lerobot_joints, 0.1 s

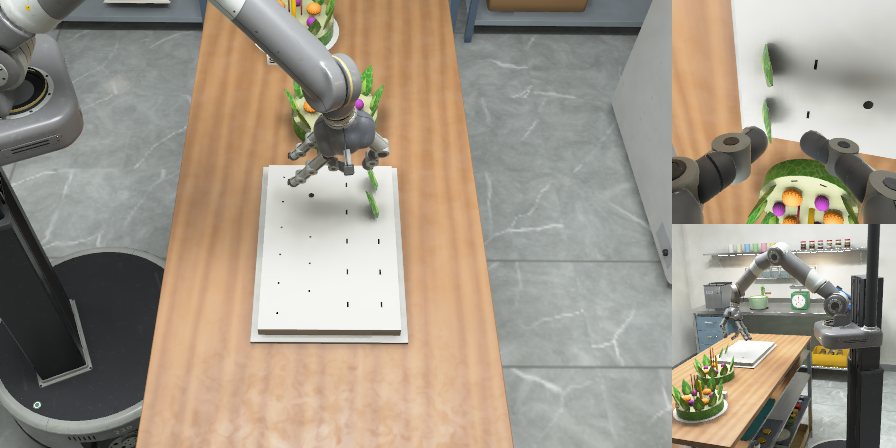R joints 22 44 -20 86 22 59 126, 633 -329 156, 25 12 -96, -90 39 -19, 25, tips 0 -25 176, 30 123 159, 0 23 178, -30 122 160. Torso joints 868. Base. Camera 183 -1234 1293, 25 55 -80, 92 -40 1
{"j1.pos": 21.7, "j2.pos": 43.7, "j3.pos": -20.5, "j4.pos": 86.3, "j5.pos": 22.1, "j6.pos": 58.8, "j7.pos": 126.0, "grip.pos": 17, "thumb_x.pos": 0.0, "thumb_y.pos": -25.4, "thumb_z.pos": 175.8, "index_x.pos": 30.3, "index_y.pos": 123.0, "index_z.pos": 158.5, "middle_x.pos": 0.0, "middle_y.pos": 23.4, "middle_z.pos": 178.2, "ring_x.pos": -30.3, "ring_y.pos": 121.8, "ring_z.pos": 159.6, "t1.pos": 867.9, "forward.pos": 0.0, "left.pos": 0.0, "turn_left.pos": 0.0}

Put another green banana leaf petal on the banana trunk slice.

{"j1.pos": 24.1, "j2.pos": 46.8, "j3.pos": -20.2, "j4.pos": 82.7, "j5.pos": 22.6, "j6.pos": 59.5, "j7.pos": 124.4, "grip.pos": 17, "thumb_x.pos": 0.0, "thumb_y.pos": -25.6, "thumb_z.pos": 175.8, "index_x.pos": 30.3, "index_y.pos": 125.7, "index_z.pos": 156.0, "middle_x.pos": 0.0, "middle_y.pos": 23.4, "middle_z.pos": 178.2, "ring_x.pos": -30.3, "ring_y.pos": 125.8, "ring_z.pos": 155.6, "t1.pos": 867.9, "forward.pos": 0.0, "left.pos": 0.0, "turn_left.pos": 0.0}
